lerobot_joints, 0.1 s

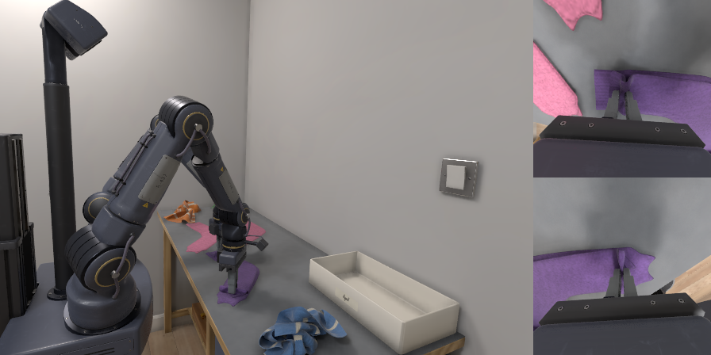R joints -23 33 -9 117 -24 38 74, 391 -120 781, 0 0 -100, -62 -78 0, 5. L joints -13 36 -5 107 -25 43 45, 445 154 780, 0 0 -100, 29 -96 0, 12. Torso joints 410. Base. Camera 94 -906 1231, 44 89 -14, 90 -44 4
{"right_j1.pos": -22.9, "right_j2.pos": 33.2, "right_j3.pos": -8.9, "right_j4.pos": 116.9, "right_j5.pos": -24.3, "right_j6.pos": 37.9, "right_j7.pos": 74.0, "right_grip.pos": 5, "left_j1.pos": -12.8, "left_j2.pos": 36.1, "left_j3.pos": -5.0, "left_j4.pos": 106.8, "left_j5.pos": -25.2, "left_j6.pos": 43.0, "left_j7.pos": 44.7, "left_grip.pos": 11, "t1.pos": 409.6, "forward.pos": 0.0, "left.pos": 0.0, "turn_left.pos": 0.0}

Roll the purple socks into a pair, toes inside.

{"right_j1.pos": -22.1, "right_j2.pos": 32.1, "right_j3.pos": -9.2, "right_j4.pos": 118.4, "right_j5.pos": -24.8, "right_j6.pos": 37.2, "right_j7.pos": 73.0, "right_grip.pos": 41, "left_j1.pos": -11.7, "left_j2.pos": 35.4, "left_j3.pos": -5.3, "left_j4.pos": 107.6, "left_j5.pos": -25.4, "left_j6.pos": 42.6, "left_j7.pos": 43.5, "left_grip.pos": 42, "t1.pos": 409.6, "forward.pos": 0.0, "left.pos": 0.0, "turn_left.pos": 0.0}
